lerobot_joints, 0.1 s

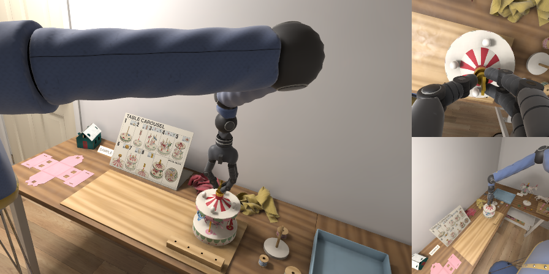R joints 101 41 -125 100 -62 1 -149, 768 -320 998, 2 -4 -100, 43 -90 4, 9, tips 0 -16 177, 15 16 179, -15 16 179. Torso joints 895. Base. Camera 16 -803 1645, 71 54 -45, 65 -76 10
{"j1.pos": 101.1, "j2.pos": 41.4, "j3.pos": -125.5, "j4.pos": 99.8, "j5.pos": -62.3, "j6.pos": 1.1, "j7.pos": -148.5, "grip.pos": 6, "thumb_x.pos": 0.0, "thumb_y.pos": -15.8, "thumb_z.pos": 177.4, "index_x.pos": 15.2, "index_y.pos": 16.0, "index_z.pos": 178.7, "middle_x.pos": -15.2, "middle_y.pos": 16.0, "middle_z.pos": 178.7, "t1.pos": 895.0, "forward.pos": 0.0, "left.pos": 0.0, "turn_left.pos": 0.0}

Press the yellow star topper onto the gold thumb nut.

{"j1.pos": 101.0, "j2.pos": 41.4, "j3.pos": -125.5, "j4.pos": 99.8, "j5.pos": -62.3, "j6.pos": 1.1, "j7.pos": -148.5, "grip.pos": 0, "thumb_x.pos": 0.0, "thumb_y.pos": -10.2, "thumb_z.pos": 174.3, "index_x.pos": 15.2, "index_y.pos": 12.0, "index_z.pos": 176.7, "middle_x.pos": -15.2, "middle_y.pos": 12.6, "middle_z.pos": 176.8, "t1.pos": 895.0, "forward.pos": 0.0, "left.pos": 0.0, "turn_left.pos": 0.0}
